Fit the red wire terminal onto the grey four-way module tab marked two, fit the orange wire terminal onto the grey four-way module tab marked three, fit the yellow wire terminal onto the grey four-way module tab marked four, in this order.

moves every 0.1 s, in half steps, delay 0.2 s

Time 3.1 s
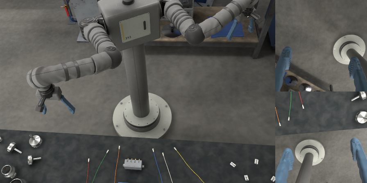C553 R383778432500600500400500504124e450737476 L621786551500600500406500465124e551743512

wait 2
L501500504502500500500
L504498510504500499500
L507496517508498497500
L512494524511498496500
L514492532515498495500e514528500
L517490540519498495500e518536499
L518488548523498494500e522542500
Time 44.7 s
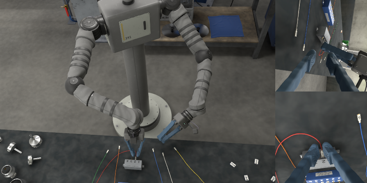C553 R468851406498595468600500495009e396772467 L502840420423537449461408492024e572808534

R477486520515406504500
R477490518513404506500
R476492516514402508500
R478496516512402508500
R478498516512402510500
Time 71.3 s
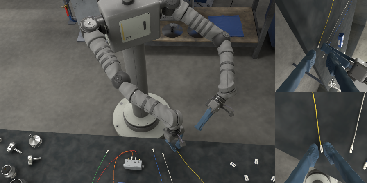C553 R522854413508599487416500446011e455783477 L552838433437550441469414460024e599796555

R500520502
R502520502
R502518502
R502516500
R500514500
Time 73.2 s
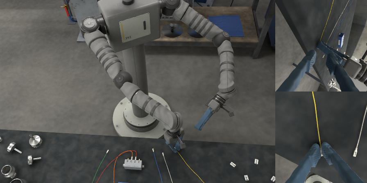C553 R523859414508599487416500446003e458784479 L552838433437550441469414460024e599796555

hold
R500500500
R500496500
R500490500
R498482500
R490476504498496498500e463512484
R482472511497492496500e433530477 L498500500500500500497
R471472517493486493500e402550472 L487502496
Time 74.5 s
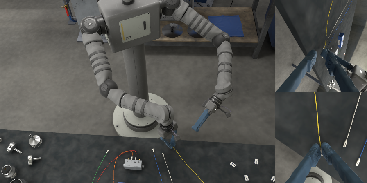C553 R516852417515597481423500437002e438793473 L547839432438550439470414459021e598796554

R470494515495484493500 L436498493496476499500e509454482
R474494513495486493500 L438500493496476501500e505446473
R474494513495488495500 L438500495496478501500e496468474
R476496514495490495500 L436502495496480501500e481522485
R476494512495492495500 L439504490496478501500e463574496
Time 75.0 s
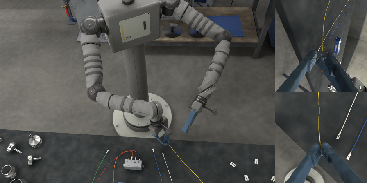C553 R508851421524595478432500427002e418799473 L532840430451549428476413457021e599789550

R476496512497492496500 L445504485496474499500e447602501
R474494513497492496500 L450508480496472499500
R470492515497492496500 L450516470496470499500
R468492516497494496500 L449526464496472499500
L459532462
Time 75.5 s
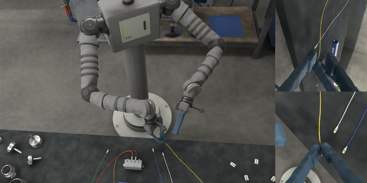C553 R503849424528593477436500423002e410801473 L520841427463548420483412455021e589806549

R487498506 L473530470498488498500
L488520480
hold
hold
hold
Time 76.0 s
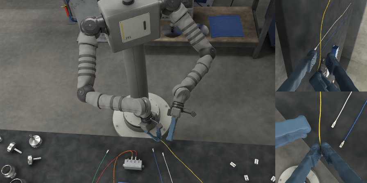C553 R500849425529593477438500422002e405801474 L514846421471547417486412455021e579814545

L500500500
L500500500500500500495
L497504492
L493512481
L491518471
L490520465
L490522463
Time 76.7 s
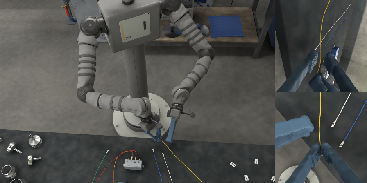C553 R500849425529593477438500422002e405801474 L513848419471547417486412455016e577815544

L488522464
L489518473
L493510485
hold
hold
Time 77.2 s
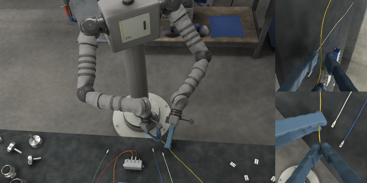C553 R500849425529593477438500422002e406801474 L511851413471547417486412455016e572815539

hold
L500500500500500500484
hold
hold
hold
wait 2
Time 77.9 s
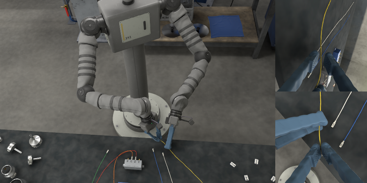C553 R500849425529593477438500422002e405801474 L511851412471547417486412455000e571815539

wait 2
R502512498500498498500
R501524496498496498500 L500502500
R501534496497494496500
R501536494497494496500 L500504500
R501536496497494496500
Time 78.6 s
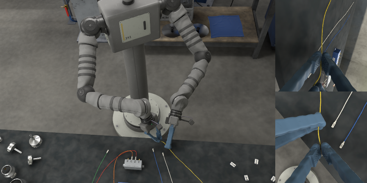C553 R500851424530592477439500421002e405803475 L511852412471547417486412455000e571815539

R503534493497494496500 L500504500
R502526498
R502514498498498498510
R500504500500500500508
R500502500500500500500
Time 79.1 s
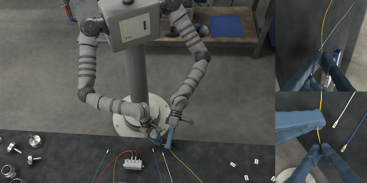C553 R500857424533591476442500419002e405807477 L511852412471547417486412455000e571815539

hold
R500498500
R500488500503500504500
R500474500505500507500
R502464498508500511500
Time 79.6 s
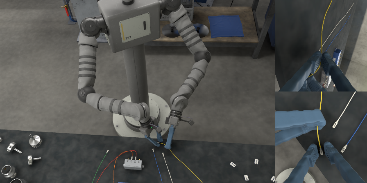C553 R500858424533591476442500419014e405807477 L511852412471547417486412455000e571815539

R502460500508500511500
R500462500508500513500
R500464500508500511500
R500472500506500509500
hold
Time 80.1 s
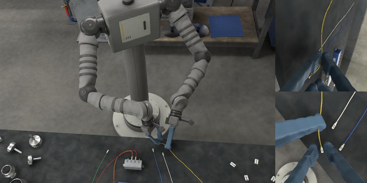C553 R500851423527595481442500419014e408801473 L511852412471547417486412455000e571815539

R500494500
hold
hold
hold
R509530494506496499496
R516556489508492499500
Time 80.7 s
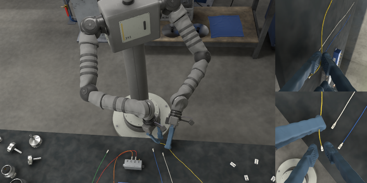C553 R500848423524596483442500419014e411797472 L511852412471547417486412455000e571815539

R517560491508492499500
R511542494
R506524497
R504516497
hold
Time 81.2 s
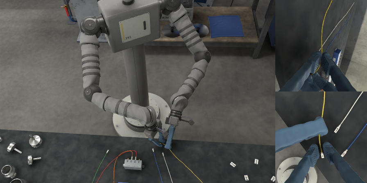C553 R503857422525596488445503417010e415800473 L511852412471547417486412455000e571815539

hold
R500502500
R500500500500500500490
hold
R500500500
hold
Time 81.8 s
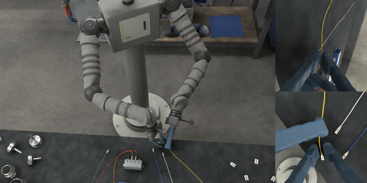C553 R503858422525596488445503417010e416800473 L511852412471547417486412455000e571815539

hold
hold
hold
hold
L500500500500500500524
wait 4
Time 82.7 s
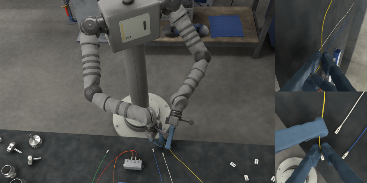C553 R503858422525596488445503417002e416800473 L511852412471547417486412455009e571815539

hold
L504494510
L511484529e528500522
L516476544e538500532
L516474548e540498534
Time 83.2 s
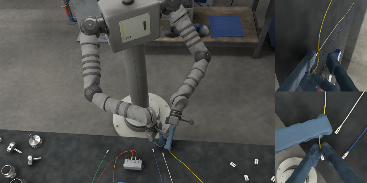C553 R503858422525596488445504417002e416800473 L511852413471547417486412455024e571815539

L519470553e547494536
L525460565502502500500e558484543
R500492500 L536450581506506499500
R498476500 L543440598508510497500
R491452497500498500500 L551432607511512496500
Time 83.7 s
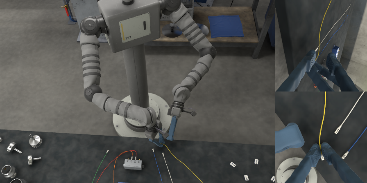C553 R503858422525596488445504417002e416800473 L516844426471548417486412454024e583813549

R481428497502496500500 L554428610511514496500
R469412495503480506500 L553432606511512496500
R454404494506456513500 L550436599510510496500
R444412493507434519500 L541446582508508497500
R438428493508420525500 L531458564
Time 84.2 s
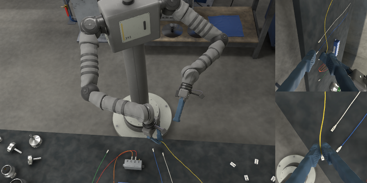C553 R499844421524597491453503412002e412792470 L527830447466554423480416450024e601800563

R436448493507414527500 L519472541
R439462490503410528500 L510486523
R441472490499408529500
R441480490495408527500
R443488488490408526500
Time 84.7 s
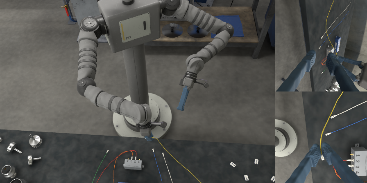C553 R486833419507600503511502401002e414774465 L531825456465556425478417449024e607794569

R443496488486408525500
R443504486484408523500
R443510486481408522500
R442516482479410520500
R444526481476410516500
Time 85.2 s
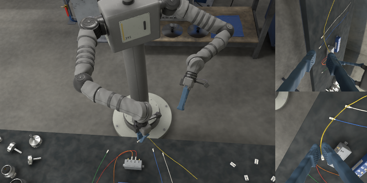C553 R475832417491599492569501427002e409765464 L531825456465556425478417449024e607794569

R443540477476412512500
R441560476475416508500
R445580475480432503500
R455592477486454502500
R470588481
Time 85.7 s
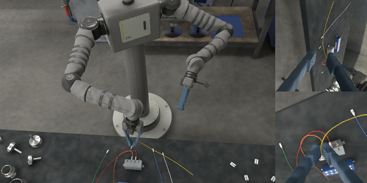C553 R463842412493595470598500479002e393768467 L531825456465556425478417449024e607794569

R483572485
R490550492
hold
hold
hold
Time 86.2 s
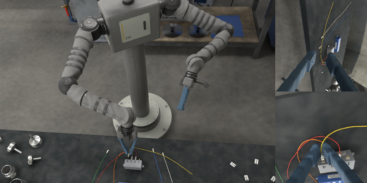C553 R459855409496594467599500489002e389776469 L531825456465556425478417449024e607794569

hold
R500500498
R499502496
R499502494500498500500
R499502492
R499500492
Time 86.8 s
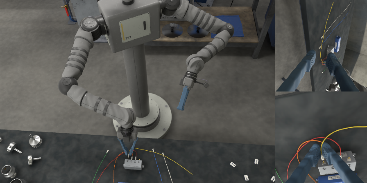C553 R459856409496594467599500489002e389776469 L531825456465556425478417449024e607794569

R499500492
R499500494
R499500492
R498500490
R500500488
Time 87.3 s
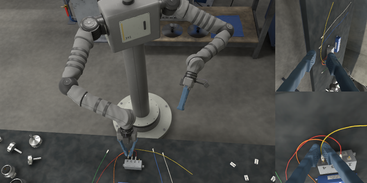C553 R459856407496594467599500490002e390776469 L531825456465556425478417449024e607794569

R499500484
R499500482
R497500480
R496498478
R496498478
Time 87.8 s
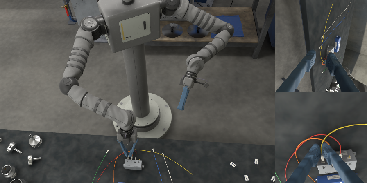C553 R459856407496595468599500490002e391776468 L531825456465556425478417449024e607794569

R496498478
hold
hold
R496498476
hold
R496498474
R495498472496500499500
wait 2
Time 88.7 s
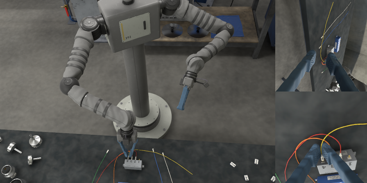C553 R459856406496595469599500490002e391776468 L531825456465556425478417449024e607794569

hold
R495498470
hold
R495498468
R494496467
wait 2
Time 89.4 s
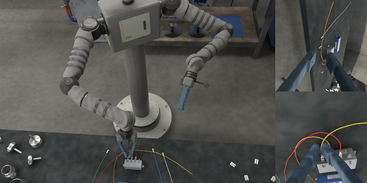C553 R458856405497595468599500490002e391776468 L531825456465556425478417449024e607794569

hold
R498498486
R499498496
R500498502
hold
R501498504
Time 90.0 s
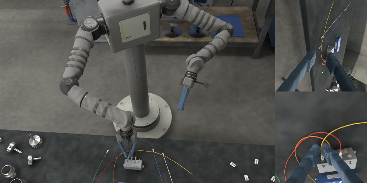C553 R458856405497594467599500490002e390776468 L531825456465556425478417449024e607794569

hold
R500498502
R500498500
hold
R500498500500500500510
R500498500500500500503
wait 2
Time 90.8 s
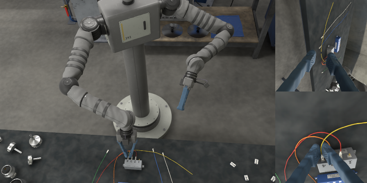C553 R458856405497594467599500490002e390776469 L531825456465556425478417449024e607794569

hold
hold
R500502500
hold
hold
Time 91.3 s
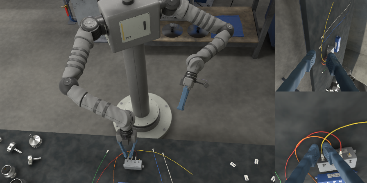C553 R458855405497594467599500490008e390776469 L531825456465556425478417449024e607794569

R500490502
R501480504
R503468506
R501462508
R501448516
R502434526500500500540
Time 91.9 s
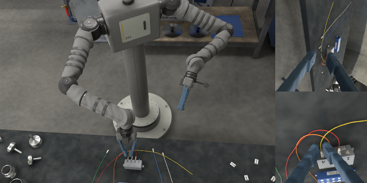C553 R459851406497594467599500490008e389774468 L531825456465556425478417449024e607794569

R504418544500500500540
R506410560500500502540
R507414566502500502540
R507424562502500502528
R504440548
